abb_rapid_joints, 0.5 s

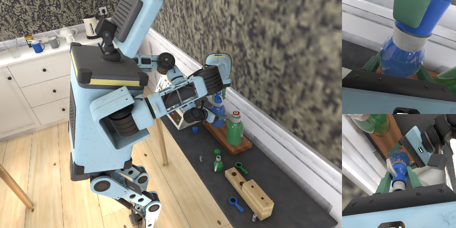R joints 121 5 -113 64 108 -75 163, 576 -24 211, 0 0 -100, -95 31 0, 43. L joints 106 -11 -134 79 -153 81 -47, 584 -22 101, 90 16 -40, 17 -99 -1, 83. Torso joints 451. Base. Camera -18 -924 941, 26 75 -61, 91 -40 -11
T_ROB_R: MoveAbsJ [120.5,4.9,-112.6,64.2,108.2,-74.9,163.1], vmax, fine, tool0;
T_ROB_R: g_MoveTo 43.3;
T_ROB_L: MoveAbsJ [105.7,-10.7,-134.5,78.8,-152.8,81.0,-46.6], vmax, fine, tool0;
T_ROB_L: g_MoveTo 83.0;
Set_torso [450.6];
Set_base [0.0,0.0,0.0];

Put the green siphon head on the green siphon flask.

T_ROB_R: MoveAbsJ [120.5,4.8,-112.7,63.8,108.3,-74.9,164.4], vmax, fine, tool0;
T_ROB_R: g_MoveTo 63.3;
T_ROB_L: MoveAbsJ [105.4,-11.2,-134.0,77.9,-151.7,81.9,-46.8], vmax, fine, tool0;
T_ROB_L: g_MoveTo 110.0;
Set_base [0.2,0.1,0.0];
